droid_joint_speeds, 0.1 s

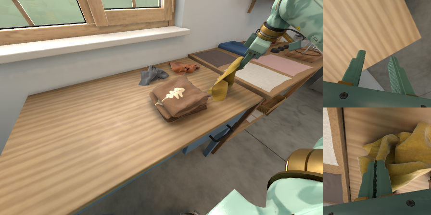R joints 140 90 -90 97 131 -128 28, 495 -567 919, 26 -10 -96, -36 91 -19, 2. L joints 143 57 -89 117 -112 133 -121, 469 254 955, 0 0 -100, -70 71 0, 38. Torso joints 101. Base. Head -29 46. Camera 259 -39 1129, 61 -33 -72, -48 -88 0

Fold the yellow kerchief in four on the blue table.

[0.11, 0.07, 0.22, 0.13, -0.09, 0.13, -0.61, 1.00, 0.00, 0.00, 0.00, 0.00, 0.00, 0.00, 0.01, 0.65, 0.000, 0.000, 0.000, 0.00, 0.00, 0.00]
